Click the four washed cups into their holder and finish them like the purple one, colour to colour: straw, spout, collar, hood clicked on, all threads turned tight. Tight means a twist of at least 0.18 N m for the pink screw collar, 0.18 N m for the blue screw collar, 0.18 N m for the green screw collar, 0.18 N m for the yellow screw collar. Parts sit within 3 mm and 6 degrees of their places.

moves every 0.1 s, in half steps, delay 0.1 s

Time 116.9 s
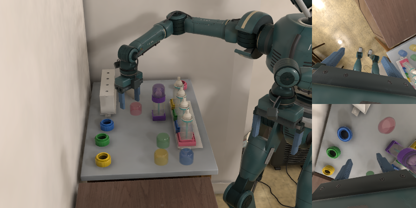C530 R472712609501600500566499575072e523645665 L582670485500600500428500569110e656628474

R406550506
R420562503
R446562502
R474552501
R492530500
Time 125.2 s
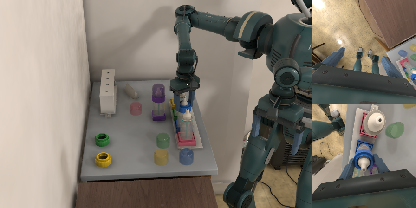C530 R530713606500600500414500450056e533643679 L582670485500600501428500569110e656628474

hold
R500502500500500500513
R500502500500494500500
R500502500500456500500
R500500500500416500500
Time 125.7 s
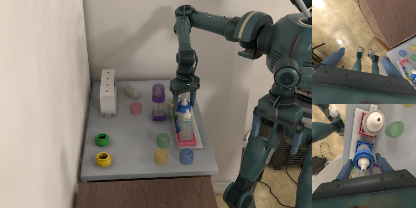C530 R530714606501600500421501439069e533643679 L582670485500600501428500569110e656628474

R500498500500398500500
R500498500500396500500
R500500500500396500500
R500500500500394500500
R500500500500396500500
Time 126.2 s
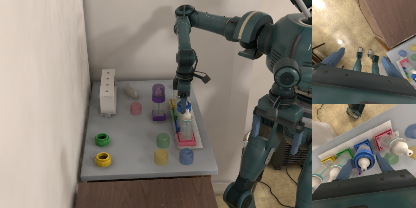C530 R530713606501600500497500400069e533643679 L582670485500600501428500569110e656628474

R500500500500396500500
R500500500500394500500
R500500500500396500500
R500500500500396500500
R500500500500396500500
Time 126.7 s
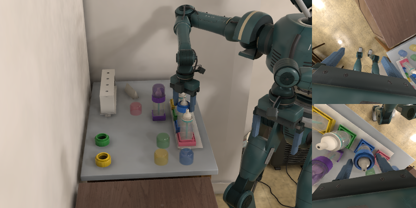C530 R530713606501600500583499444069e533643679 L582670485500600501428500569110e656628474

R500500500500394500500
R500500500500396500500
R500500500500396500500
R500500500500394500500
R500500500500394500500
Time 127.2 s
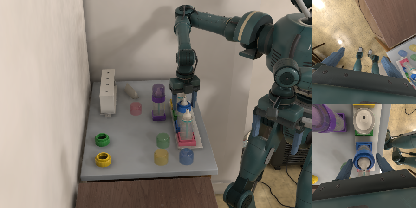C530 R530713606501600501587499549069e533643679 L582670485500600501428500569110e656628474

R500500500500396500500
R500502500500394500500
R500500500500396500500
R500500500500396500500
R500500500500394500500
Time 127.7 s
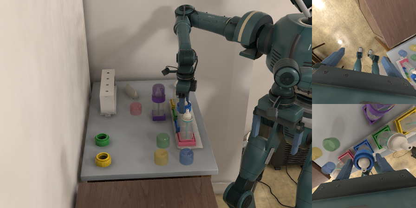C530 R530713606501600500517500599069e533643679 L582670485500600501428500569110e656628474

R500500500500394500500
R500500500502404500500
R500500500502440500500
R500500500500480500500
hold
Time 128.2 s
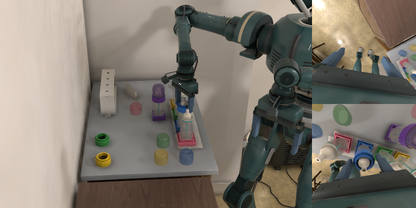C530 R530713606500600501443500582069e532643679 L582670485500600501428500569110e656628474

hold
R500500500500500500484
hold
hold
hold
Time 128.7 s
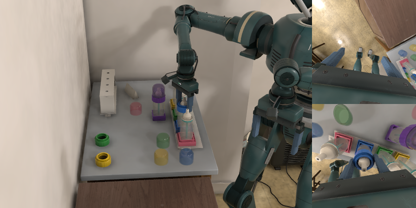C530 R530713606500600501443500582056e533643679 L582670485500600501428500569110e656628474

R500500500500524500500
R500502500500564500496
R500502500500592500500
R500502500500600500500
R500502500500600500500
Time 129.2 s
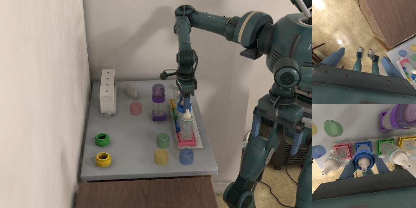C530 R530713606501600501500499600056e532643679 L582670485500600501428500569110e656628474

R500504500500600500500
R500504500500602500500
R500504500500602500500
R500504500500600500500
R500504500500600500500
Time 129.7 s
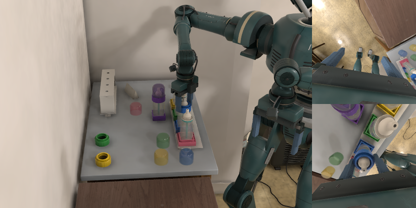C530 R530714606501600501582499557056e532643679 L582670485500600501428500569110e656628474

R500504500500602500500
R500504500500602500500
R500504500500602502500
R500504500500602502500
R500504500500600500500
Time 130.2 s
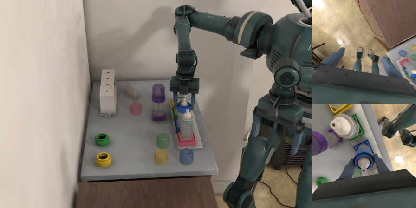C530 R530714606501600500593499464056e532643679 L582670485500600501428500569110e656628474

R500504500500600500500
R500504500500600502500
R500504500500602502500
R500504500500602500500
R500504500500602500500
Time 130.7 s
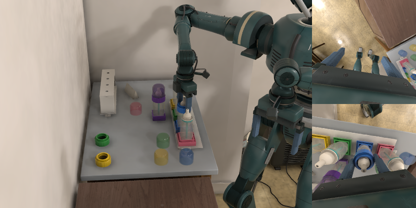C530 R530714606501600500533500406056e533643679 L582670485500600501428500569110e656628474

R500504500500600500500
R500504500500602500500
R500504500500602500500
R500504500500602500500
R500504500500578500500
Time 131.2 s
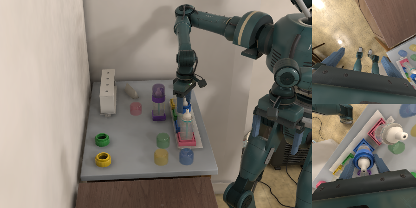C530 R530714606500600501435501424056e533643679 L582670485500600501428500569110e656628474

R500502500500538500500
hold
R500502500500506500500
hold
hold
